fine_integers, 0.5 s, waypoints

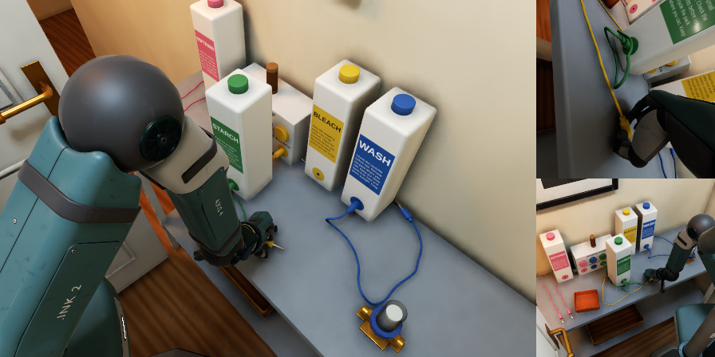R 433 267 -1, 30 -16 -94, 49 87 1, 3, tips 18 33 106, 18 58 107, 6 43 67. Base. Camera 334 -94 760, 16 58 -80, 96 -27 -1
43339,26743,-77,7142,27056,-1174,261,1774,3320,10621,1834,5844,10748,604,4319,6679,0,0,0

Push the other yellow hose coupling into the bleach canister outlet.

43177,26744,-126,8900,27558,-1153,0,1881,3997,10279,1992,5023,10377,606,4541,6278,3,0,1
